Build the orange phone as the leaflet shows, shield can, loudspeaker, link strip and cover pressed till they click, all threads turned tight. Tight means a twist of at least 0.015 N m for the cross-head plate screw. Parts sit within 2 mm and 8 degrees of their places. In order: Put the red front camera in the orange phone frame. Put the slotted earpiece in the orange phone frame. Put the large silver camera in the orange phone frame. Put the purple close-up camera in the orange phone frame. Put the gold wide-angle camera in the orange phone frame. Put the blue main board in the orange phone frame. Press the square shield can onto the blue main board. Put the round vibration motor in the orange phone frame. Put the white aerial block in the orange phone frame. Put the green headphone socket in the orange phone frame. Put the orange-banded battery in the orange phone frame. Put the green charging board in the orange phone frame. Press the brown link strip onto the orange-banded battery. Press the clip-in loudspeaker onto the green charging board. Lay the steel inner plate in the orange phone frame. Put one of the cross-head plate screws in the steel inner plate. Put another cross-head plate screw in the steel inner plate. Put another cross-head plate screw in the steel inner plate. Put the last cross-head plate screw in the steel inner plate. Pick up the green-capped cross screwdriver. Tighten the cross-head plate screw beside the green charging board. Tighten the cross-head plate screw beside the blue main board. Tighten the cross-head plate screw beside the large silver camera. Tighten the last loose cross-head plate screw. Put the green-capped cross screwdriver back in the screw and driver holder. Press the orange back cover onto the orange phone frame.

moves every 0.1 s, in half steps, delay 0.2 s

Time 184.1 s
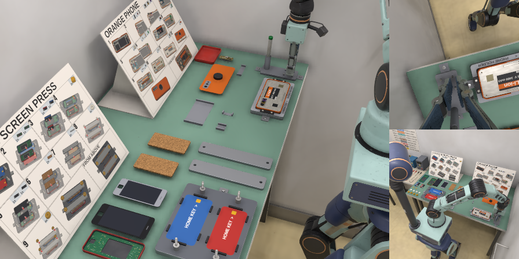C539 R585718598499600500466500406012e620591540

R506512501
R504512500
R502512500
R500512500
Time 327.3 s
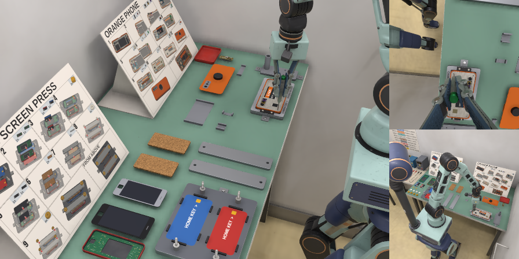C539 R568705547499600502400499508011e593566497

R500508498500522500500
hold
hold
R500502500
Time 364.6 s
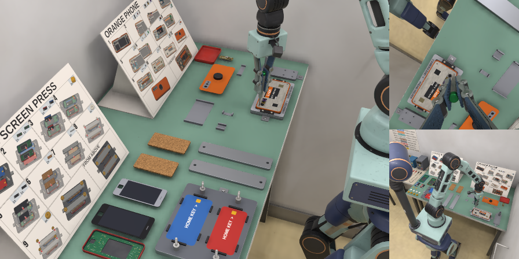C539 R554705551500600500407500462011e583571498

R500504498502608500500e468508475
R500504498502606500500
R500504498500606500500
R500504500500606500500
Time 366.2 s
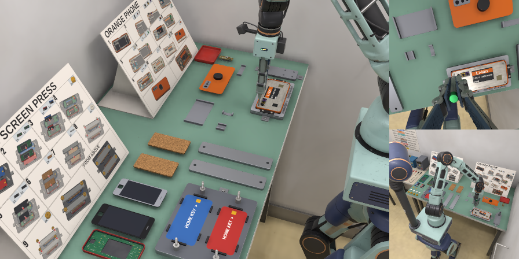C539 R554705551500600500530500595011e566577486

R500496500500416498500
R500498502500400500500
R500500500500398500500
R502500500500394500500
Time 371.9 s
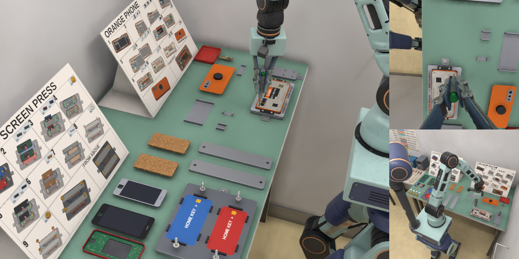C539 R554705551500600501400500505011e579571495

R500504498502608500500
R500504500500606500500
R500504500500600500500
R500504500500564500500
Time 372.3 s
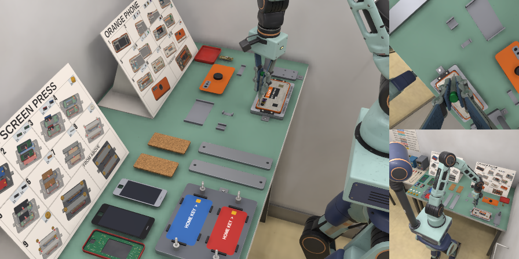C539 R554705551500600501432499573011e575573491

R498504500
hold
hold
R500500500
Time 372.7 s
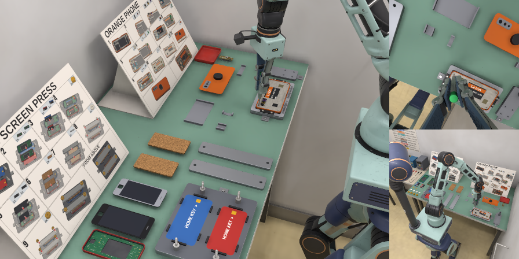C539 R554705551500600501464500593011e571575489

R500496500
hold
hold
hold
R500496500
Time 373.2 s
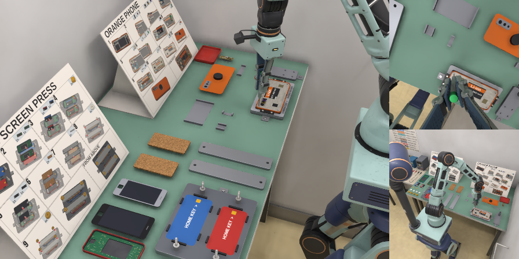C539 R554705551500600501464499593011e571574489

R500496500500494500500
R500498500500456500500
R500498502500416500500
R500498500500400500500
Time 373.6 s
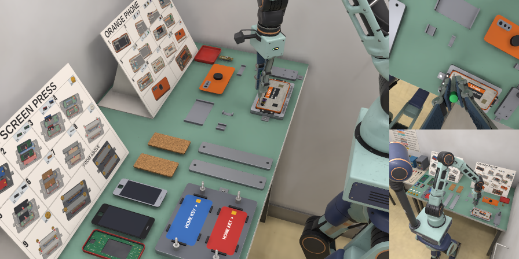C539 R554704551500600501458499591011e571574488

R498500500500396498500
R498500500500394498500
R500500500498398498500
R500498500498396498500
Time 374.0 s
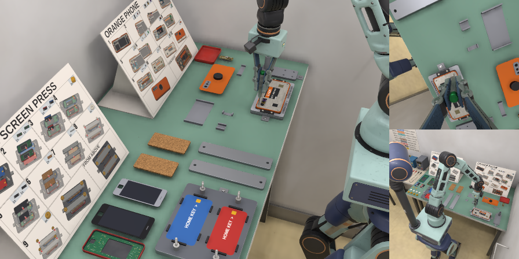C539 R554704551500600501407500536011e577572492

R498498502498396500500
R500500500498398500500
R500500500500394498500
R500500500500396498500
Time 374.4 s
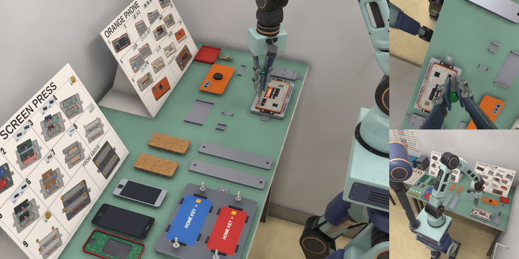C539 R554704551500600501409500459011e582570497

R498500498498396498500
R500500500498396500500
R500498500498396500500
R500498498500396498500
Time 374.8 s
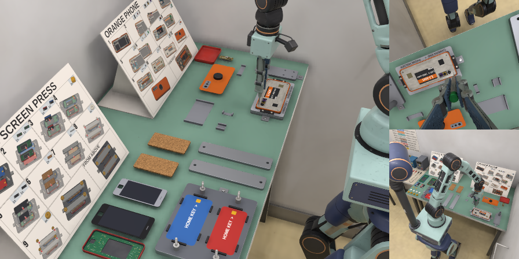C539 R553704551500600501466501406011e587569500

R500500500500404498500
R500500500500442500500
hold
R500500498500496500500
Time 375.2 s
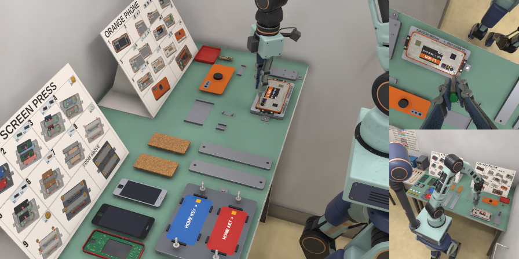C539 R554704551500600501537501407011e591569503

hold
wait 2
R502500500
hold
R502498500
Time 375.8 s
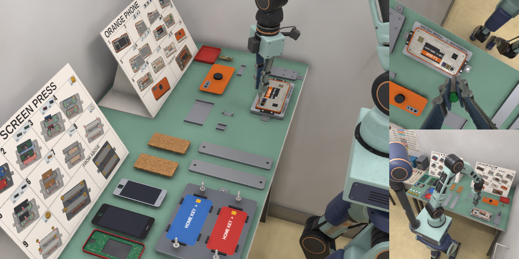C539 R554704551500600501541501409011e592569504

hold
hold
R500500502498500498500
R500500504496500498500
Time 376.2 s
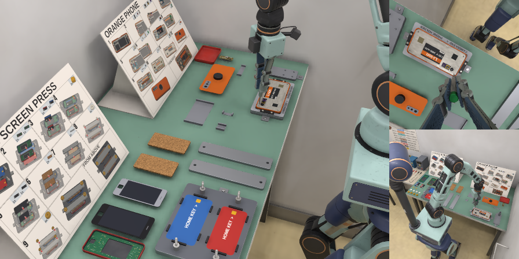C539 R554703551500600501541501409011e592569504

hold
hold
hold
R500502500
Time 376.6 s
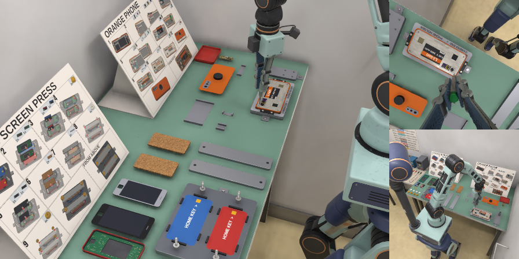C539 R554703551501600499541499409011e592569505

R500506500
R500508500
R500508500500508500500
R500506500500546500500
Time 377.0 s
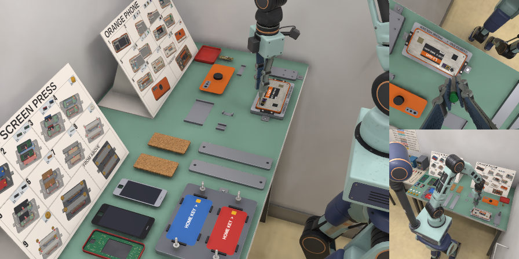C539 R554704551501600499541499409011e591570505

R500502500502584500500
R500502500502602500500
R500502500502608500500
R500504500502610500500e470504479
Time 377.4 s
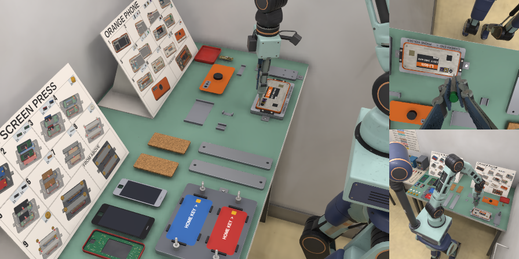C539 R554705551501600500499500400011e589570504

R500504500502600500500
R500504500500560498500
R500504500500522500500
R502502500500504500500
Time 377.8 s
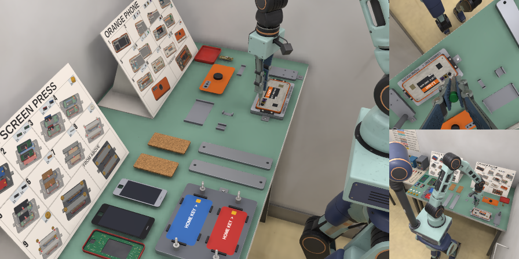C539 R554705551501600500431500428011e584570500

hold
hold
R502498500
R502496500
hold
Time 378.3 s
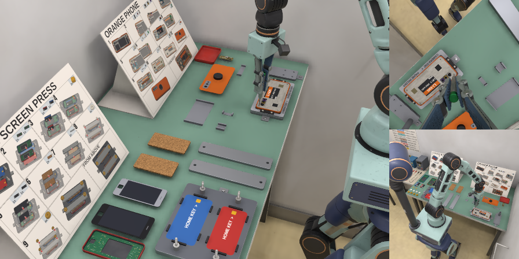C539 R554705551501600500428500431011e583571500

R500498500
hold
hold
R500498500500500502500
hold
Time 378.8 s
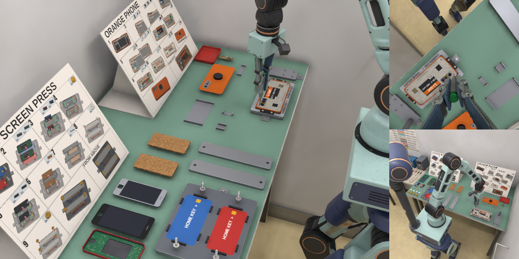C539 R554705551501600499428500431011e583571499

R500498500500500502500
hold
R500500500
hold
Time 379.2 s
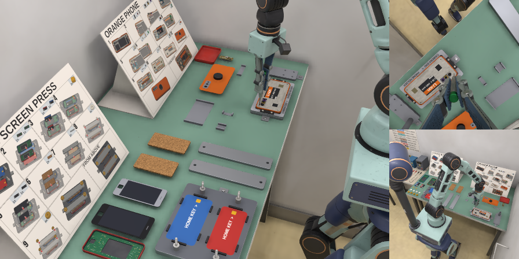C539 R554705552500600499428499431011e584570499

hold
R500502500
R500504500
R500506500
R500506500500508500500
R500504500500546500500
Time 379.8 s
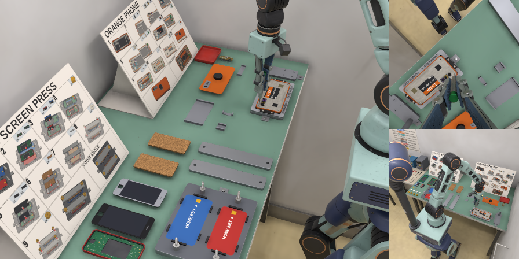C539 R554705552500600499428499431011e584570500

R500504500500586500500
R500504500500604500500
R500504500500608500500
R500504500500608500500
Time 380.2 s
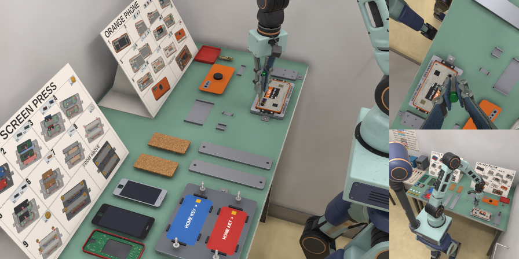C539 R554705552499600499409499458011e582571499

R500504498500600500500
R500504498502564500500
R498504500500524498500
R498504500500506500500
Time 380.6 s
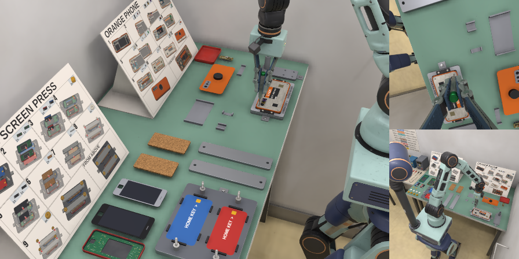C539 R555705552499600499408499539011e577572495

hold
hold
R500500500
R500496500
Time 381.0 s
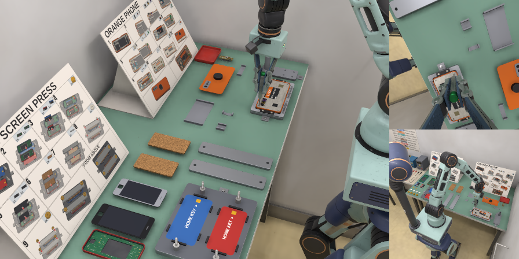C539 R554705552499600500410499544011e576572494

hold
hold
R500500500500508500500
R500502500500520500500
R500504500500550500500
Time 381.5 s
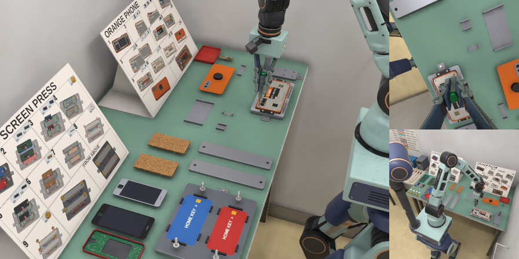C539 R554705552499600500410499544011e577572494

R500504500500572500500
R498504500500552500500
R498504500500520500500
hold
